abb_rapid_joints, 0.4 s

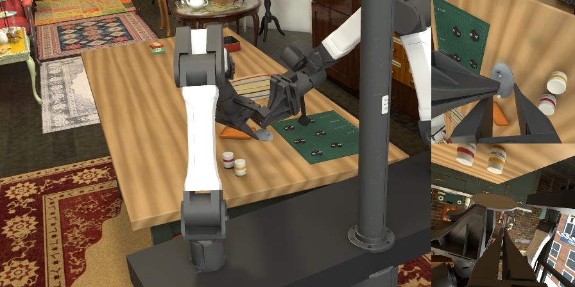R joints 20 18 115 11 21 -61, 389 -22 940, -13 95 -28, -97 -18 -15, 2. L joints 31 31 88 35 71 53, 420 -18 907, 19 -49 -85, -26 81 -52, 33. Camera -771 611 1526, 83 -35 -43, -43 -90 -9
T_ROB_R: MoveAbsJ [20.4,17.8,115.0,10.7,20.6,-60.7], vmax, fine, tool0;
T_ROB_R: g_MoveTo 1.7;
T_ROB_L: MoveAbsJ [30.8,30.9,88.4,35.0,70.9,53.5], vmax, fine, tool0;
T_ROB_L: g_MoveTo 32.6;

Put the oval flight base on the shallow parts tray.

T_ROB_R: MoveAbsJ [20.2,18.0,115.3,10.9,20.5,-61.2], vmax, fine, tool0;
T_ROB_R: g_MoveTo 0.0;
T_ROB_L: g_MoveTo 28.0;
